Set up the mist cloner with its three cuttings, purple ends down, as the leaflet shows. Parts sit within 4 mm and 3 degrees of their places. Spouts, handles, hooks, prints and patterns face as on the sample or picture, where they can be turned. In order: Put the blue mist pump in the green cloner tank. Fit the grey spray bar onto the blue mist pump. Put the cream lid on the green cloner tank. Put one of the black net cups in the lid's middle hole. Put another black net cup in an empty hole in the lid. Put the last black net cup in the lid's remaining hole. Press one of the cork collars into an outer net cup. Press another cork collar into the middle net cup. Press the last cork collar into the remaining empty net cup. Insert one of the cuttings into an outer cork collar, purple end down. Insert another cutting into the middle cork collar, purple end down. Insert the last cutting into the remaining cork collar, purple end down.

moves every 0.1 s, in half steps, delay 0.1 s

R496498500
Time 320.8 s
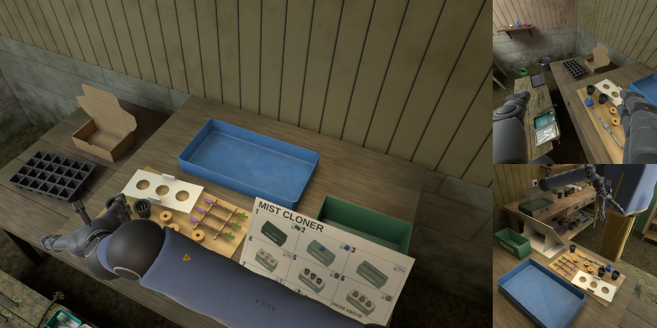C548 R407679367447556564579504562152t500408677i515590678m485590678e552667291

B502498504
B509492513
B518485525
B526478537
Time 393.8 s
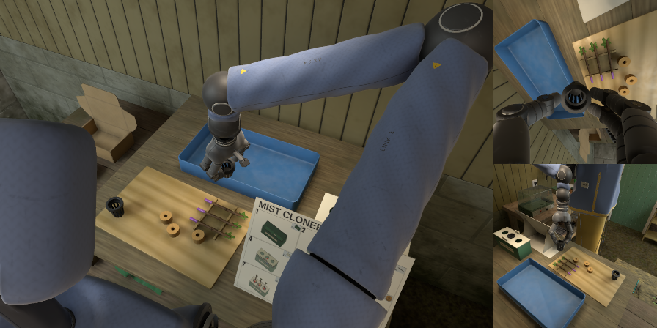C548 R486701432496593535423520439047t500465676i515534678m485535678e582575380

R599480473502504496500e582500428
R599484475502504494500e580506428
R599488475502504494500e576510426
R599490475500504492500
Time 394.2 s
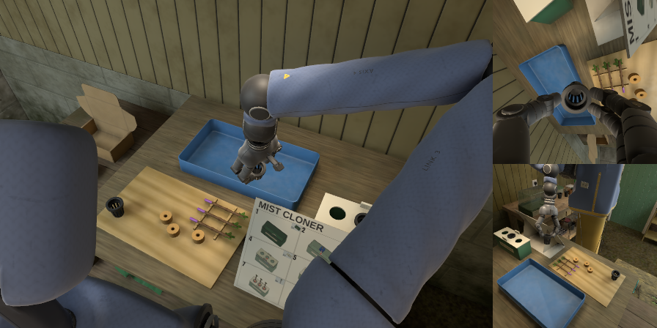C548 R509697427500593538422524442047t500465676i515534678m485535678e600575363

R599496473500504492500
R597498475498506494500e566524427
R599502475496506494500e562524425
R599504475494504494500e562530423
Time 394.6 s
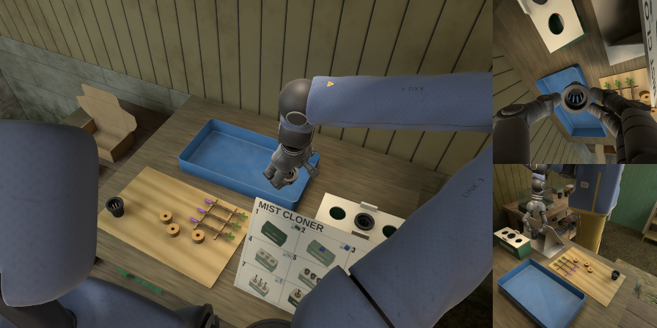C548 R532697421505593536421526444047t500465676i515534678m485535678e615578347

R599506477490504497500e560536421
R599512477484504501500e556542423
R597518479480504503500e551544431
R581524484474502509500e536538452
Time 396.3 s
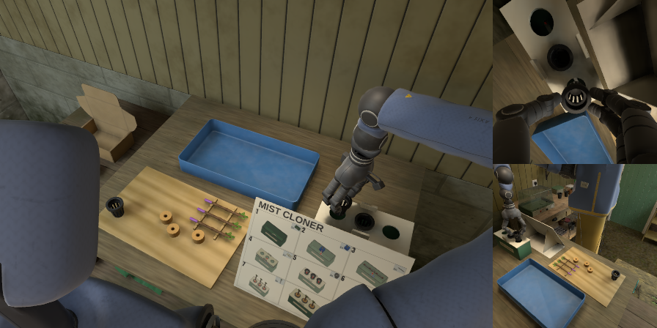C548 R569715412496600505418500442047t500465676i515534678m485535678e633596325

hold
R496494498
hold
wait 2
R496510498
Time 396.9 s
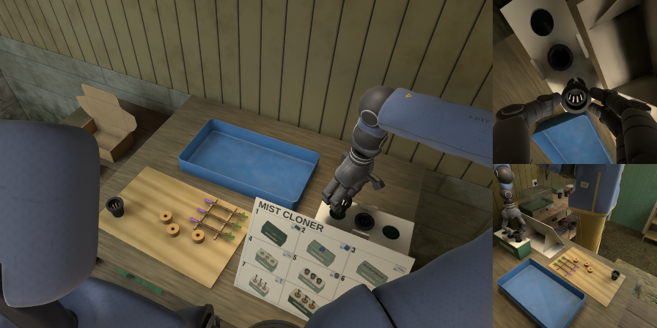C548 R569715412496600505418500442047t500465676i515534678m485535678e633596325

R494524498
R496534500502498498500e506532508
R496536500e510546505
R498534496e508540504
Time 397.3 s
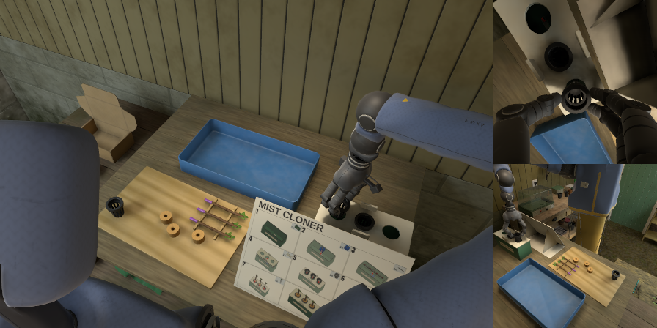C548 R568721413497600505419500442047t500465676i515534678m485535678e634601327

R498530496
R496522498
R496516498500500500500t500507498i500493498m500494499
Rt500502500i500498500m500498500
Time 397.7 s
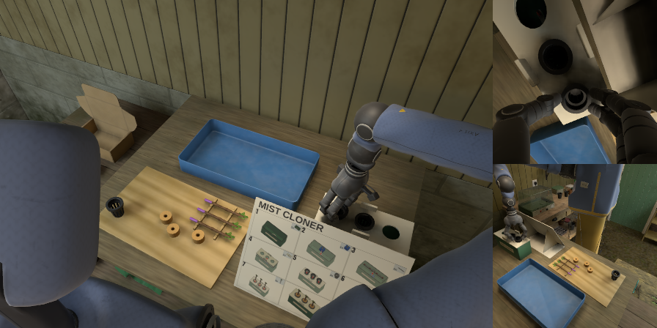C548 R568728413497600506419501442047t500465676i515534678m485535678e634605329

Rt500499500i500501500m500501500
Rt500498500i500502500m500502500
R498498498t500497500i500503500m500503500
Rt500497500i500504500m500504500
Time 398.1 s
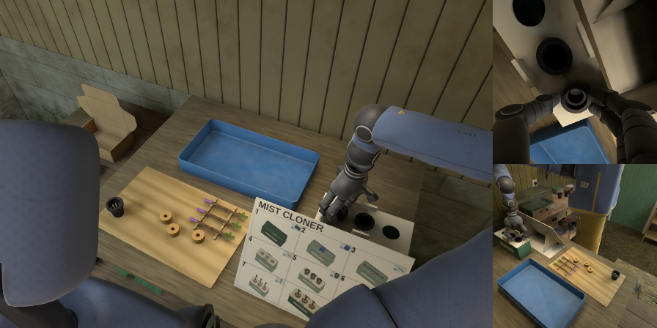C548 R568728413497600505419500442051t500463676i515536678m485536678e635605328

Rt500493500i500507500m500506500
Rt500495500i500507500
Rt500496500i500507500
hold
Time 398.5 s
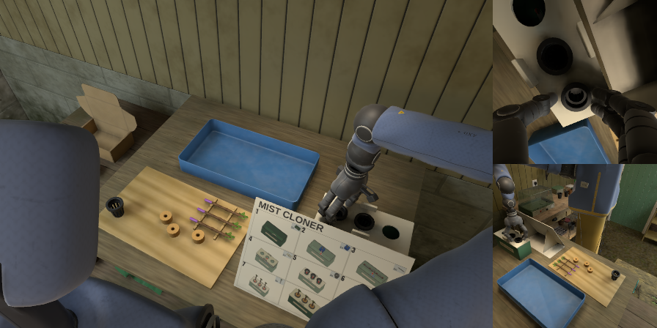C548 R568728413496600505419500442062t500457676i515541678m485542678e635605329

hold
hold
hold
R498480498i500501501
R494460500t500497500i500503501m500503500
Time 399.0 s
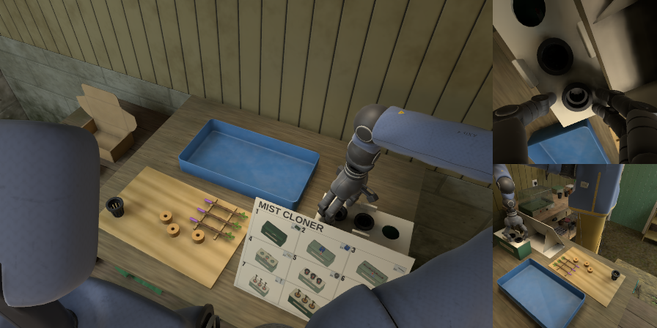C548 R568728413496600505419500442066t500456676i515545678m485543678e635605328

R472446509504500500500i500501500
R449444523508500500500i500499500e485474519
R428458536510500499500e474474541
R410476545512500499500e467480558
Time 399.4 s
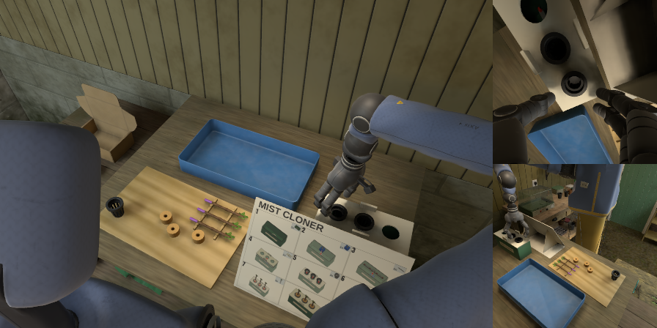C548 R561718416497599509419503442070t500453676i515546678m485545678e631599333

R404484549514500499500e461484564
R404484547514500499500e461490564
R404484545514500501500e459492562
R406484545516498501500e453490562
